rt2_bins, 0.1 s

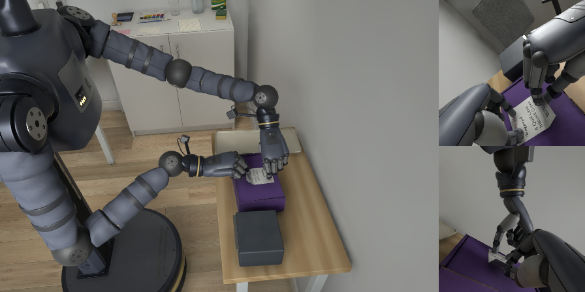R 532 -90 85, 66 2 -75, 75 -9 65, 0, tips 15 43 124, 16 54 125, 7 44 65, -10 42 58, -22 41 52. L 601 -87 79, 4 -3 -100, -4 100 -3, 11, tips 15 -28 124, 16 -65 126, 6 -44 75, -10 -40 66, -21 -39 60. Base. Camera 433 -678 755, 3 73 -68, 100 -8 -4

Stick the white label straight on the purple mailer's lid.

0 128 128 128 128 128 128 255 127 126 129 128 130 129 128 128 128 128 128 128 128 128 128 128 128 128 128 128 128 226 128 128 128 128 128 128 128 128 128 128 128 128 128 128 128 128 128 128
